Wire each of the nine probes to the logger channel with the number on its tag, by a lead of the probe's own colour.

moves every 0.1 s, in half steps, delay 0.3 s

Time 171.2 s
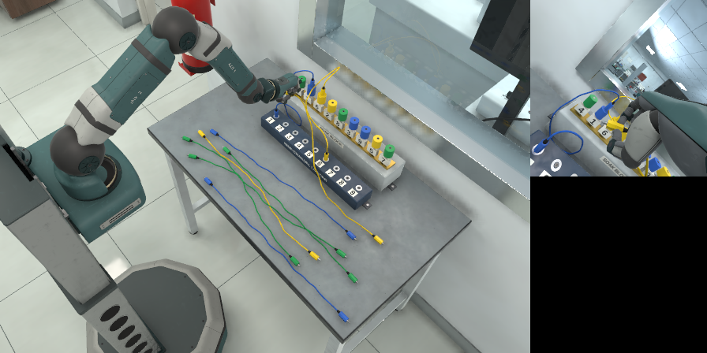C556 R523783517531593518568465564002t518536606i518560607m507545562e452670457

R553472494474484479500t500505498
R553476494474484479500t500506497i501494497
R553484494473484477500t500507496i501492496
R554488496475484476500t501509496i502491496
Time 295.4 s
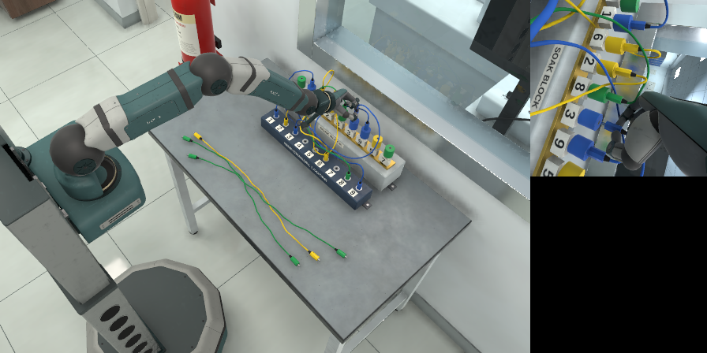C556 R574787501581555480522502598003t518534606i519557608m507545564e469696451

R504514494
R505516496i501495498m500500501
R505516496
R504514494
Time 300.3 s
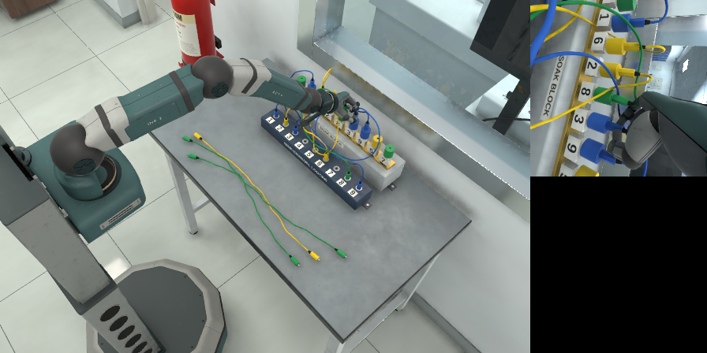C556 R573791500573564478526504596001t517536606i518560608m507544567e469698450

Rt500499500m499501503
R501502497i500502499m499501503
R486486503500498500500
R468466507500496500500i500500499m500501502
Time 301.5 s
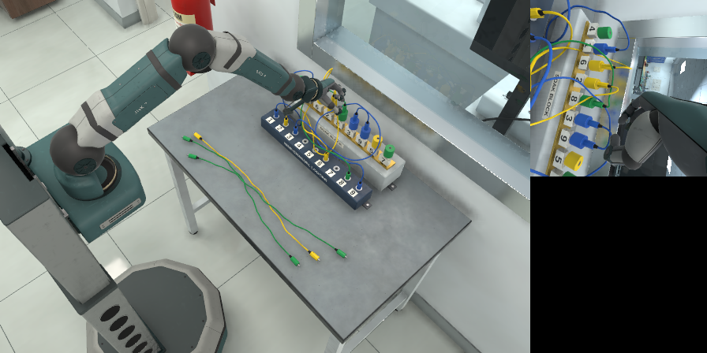C556 R559773495573565478526503596013t517528606i517567608m506544575e461674448

R500522386504522507500
R499522387504522507500
R499524387505524506500
R499528389505524506500
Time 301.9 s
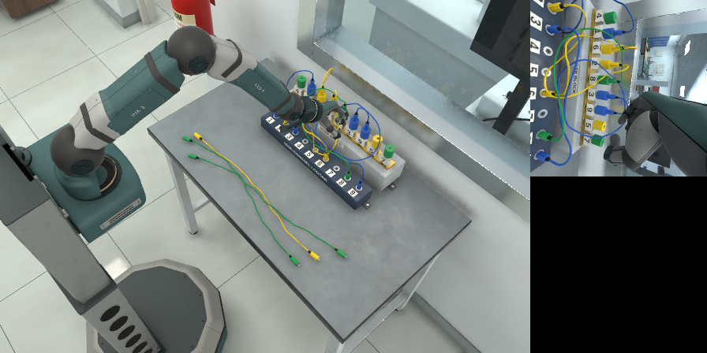C556 R558776472565570470540502592012t517528606i517567608m506544575e462669439

R500536391503522505500
R499542394503522505500
R499550398504522505500
R498560401504520505500
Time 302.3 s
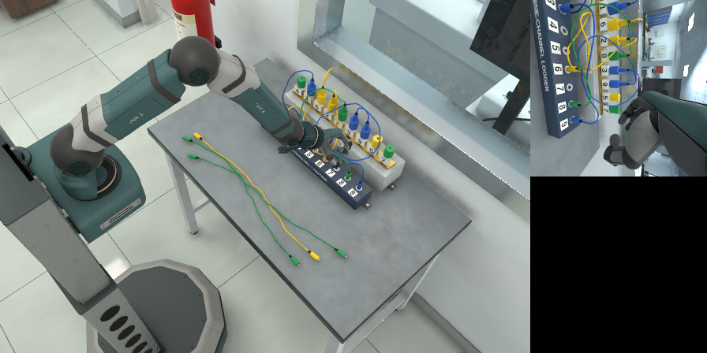C556 R557782449556574463555500584012t517528606i517567608m506544575e465668430

R499568407504518503500
R498576414502518504500
R498582423501516502500
R499586429501514502500
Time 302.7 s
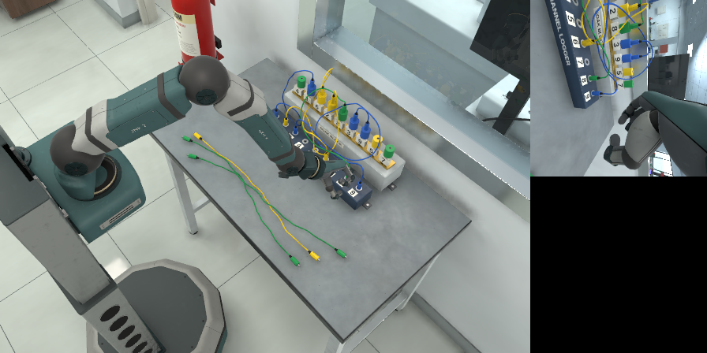C556 R556793428547577457567500575012t517528606i517567608m506544575e470673422

R499592434502512499500
R497592439502512499500
R497580448500510500500
R499562461500508500500
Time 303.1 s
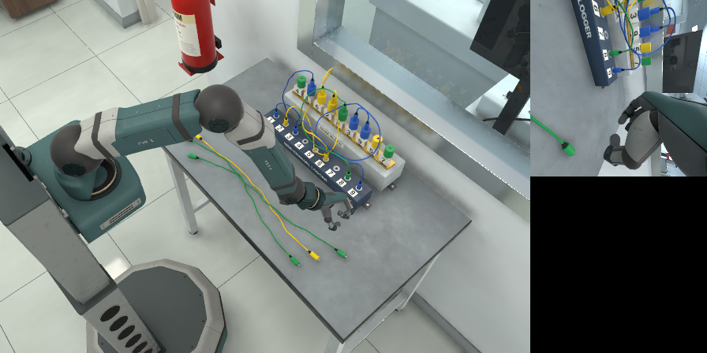C556 R556811412541578454575500567012t517528606i517567608m506544575e476685415

R500536478
hold
hold
hold
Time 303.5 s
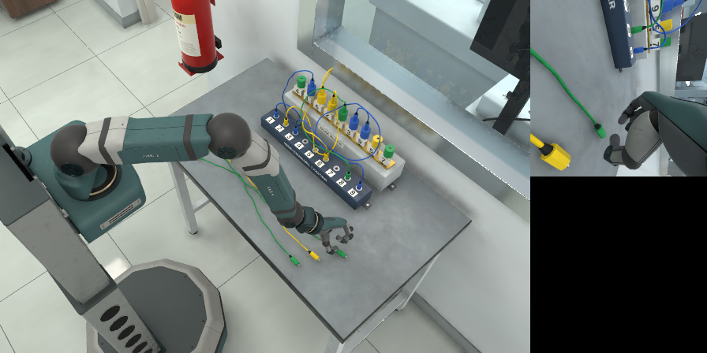C556 R555826402538579451579500561012t517528606i517567608m506544575e480700409

R499520498
R501540497
R501544497
R500532500
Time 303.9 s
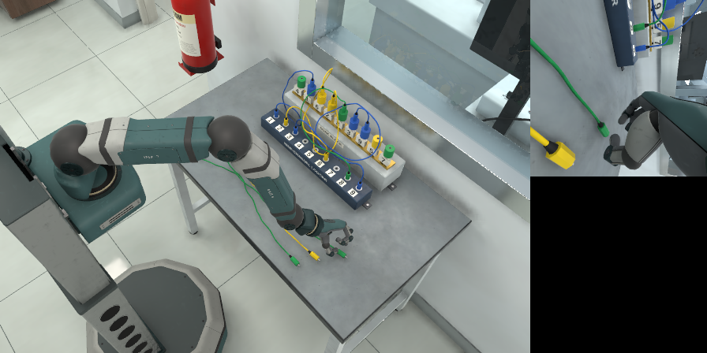C556 R555827402538579451579500561012t517528606i517567608m506544575e480702408

R498518501
hold
R500504500501500502500
Rt501504500i501495500
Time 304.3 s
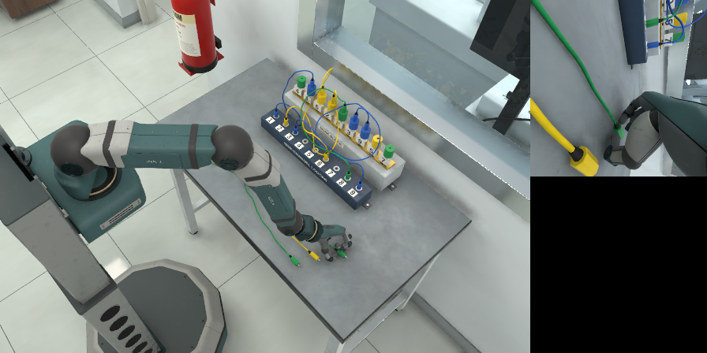C556 R556835402538578451579500561012t517528606i517566608m506544575e481710408

hold
hold
Rt500502500i500496500
Rt500502500
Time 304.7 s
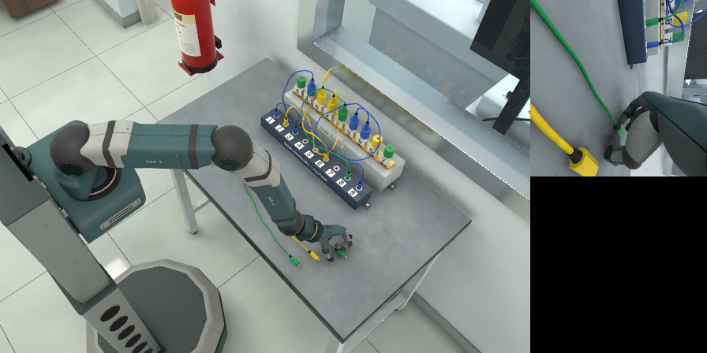C556 R556835402538579451579500561010t517529606i518565608m506544575e481710408

Rt500502500
Rt500499500i500499500
Rt501505497i501493497m500500498
Rt502511494i503487494m500500497
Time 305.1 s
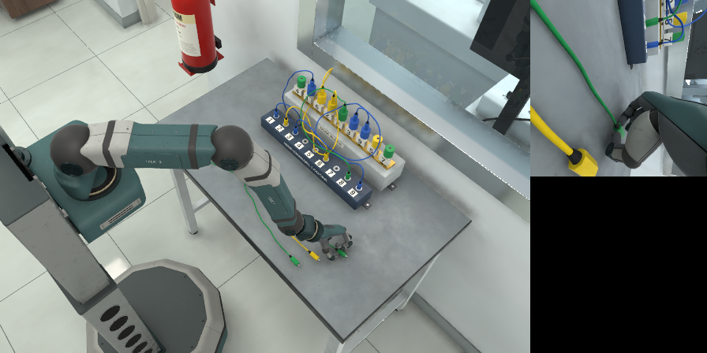C556 R556835402538579451579500561005t517533606i518561607m506544575e481710408

Rt502515492i503485492m501500497
Rt501513494i502487493m501500497
Rt501512495i501487494m500500497
Rt501510495i502489494m500500497
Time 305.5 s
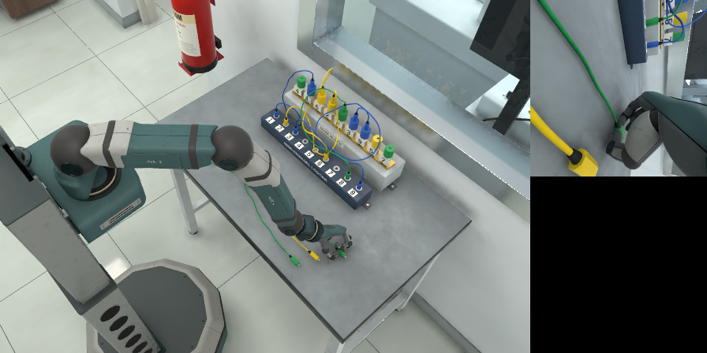C556 R556835402538579451579500561002t518534605i519559607m506544572e481710408

Rt501509496i502490495m500500497
Rt501507497i502491496m500500497
R497500499t500505498i500493497m500500497
R498476501t500504498i500494497m500500497
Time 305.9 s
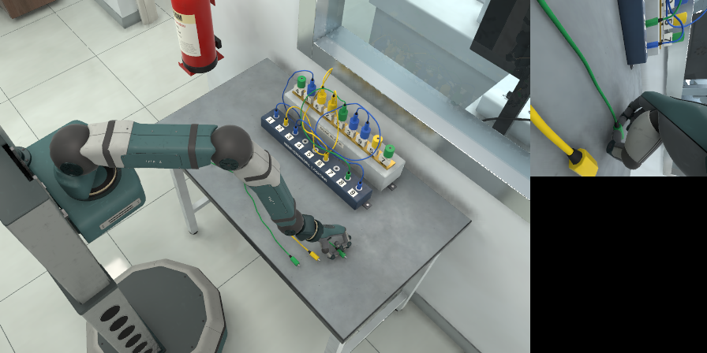C556 R556835402538579451579500561002t518535606i519559607m506544569e481710408

R496446506504502500500t500505497i501493496
R495422522513506498500m500501498
R488420539521512497500t500503499i501496498m500501498
R485434552530514497500i501495498
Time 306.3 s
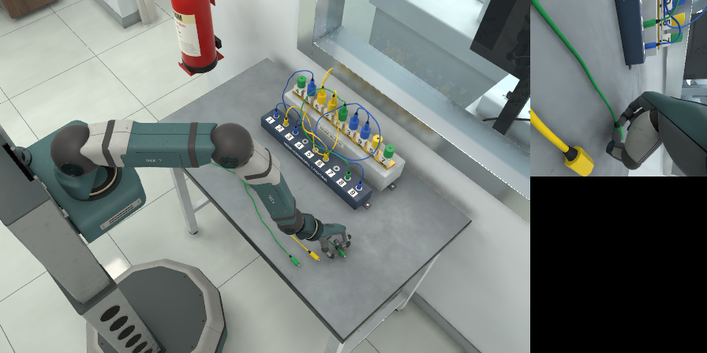C556 R556831402538579452579500561002t518534606i518559608m506544565e480708408

R483452557532516498500t500505498i501494497
R483462562534516497500t500504498i501495497
R483464562534516497500t500503499
R483466562535516499500
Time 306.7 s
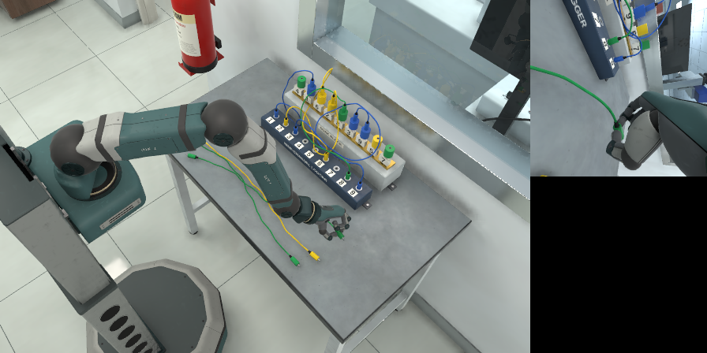C556 R553817411536585462584488553003t518534606i519559608m506545563e478693411

R482466564535516499500i500496498
R482468564536516500500
R482466564536516500500
R482468564536514500500
